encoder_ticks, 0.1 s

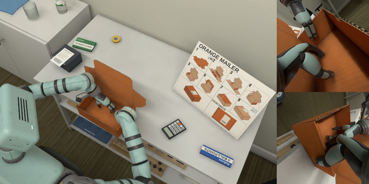R joints 42 33 -28 110 74 -96 -22, 519 -117 794, 47 -21 -86, 2 97 -23, 21, tips 12 20 105, 17 55 104, 3 53 104. L joints 57 29 -43 86 92 -79 -10, 522 12 765, 1 0 -100, -15 99 -1, 54, tips 13 -6 104, 17 -72 105, 4 -73 105. Torso joints 177. Base. Camera 9 -496 1989, 47 29 -84, 52 -85 0
2521,2427,1732,3305,2894,957,1798,21,12,20,105,17,55,104,3,53,104,2697,2374,1564,3028,3093,1146,1936,54,13,-6,104,17,-72,105,4,-73,105,177,0,0,2048

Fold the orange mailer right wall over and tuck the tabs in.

2519,2432,1736,3306,2900,959,1797,0,18,61,85,17,34,96,4,42,100,2694,2369,1561,3017,3091,1148,1927,39,12,-12,104,17,-73,105,4,-73,106,176,0,0,2048
